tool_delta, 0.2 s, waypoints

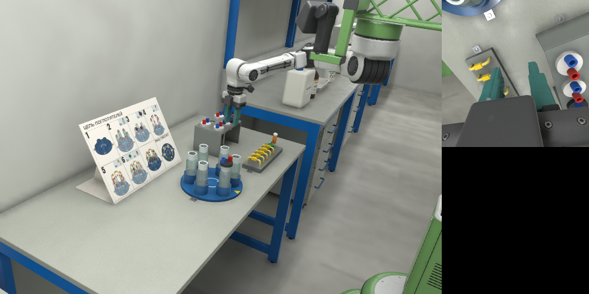R 102 577 1506, 0 100 -1, -75 0 66, 36. Base. Camera 1583, 4 42 90, 100 -10 0

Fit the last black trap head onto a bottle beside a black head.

R455533502500500493500 B500500500
